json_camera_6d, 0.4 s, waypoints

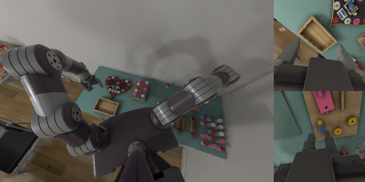R 499 88 851, -2 45 89, 95 30 -13, 28. L -325 -24 711, 0 45 89, 95 -26 13, 94. Base. Head -17 63. Camera 883, 0 -45 -89
{"right": {"position": [0.499, 0.088, 0.851], "rotation": [0.324, -0.842, 0.431, 0.946, 0.296, -0.133], "gripper": 0.028}, "left": {"position": [-0.325, -0.024, 0.711], "rotation": [-0.297, -0.851, 0.433, 0.955, -0.265, 0.134], "gripper": 0.094}, "base": [0.000, 0.000, 0.000], "head": [-0.302, 1.101]}

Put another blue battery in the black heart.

{"right": {"position": [0.502, 0.115, 0.903], "rotation": [0.348, -0.835, 0.426, 0.938, 0.310, -0.157], "gripper": 0.028}, "left": {"position": [-0.326, -0.024, 0.712], "rotation": [-0.297, -0.851, 0.433, 0.955, -0.265, 0.135], "gripper": 0.094}, "base": [0.000, 0.000, 0.000], "head": [-0.302, 1.101]}
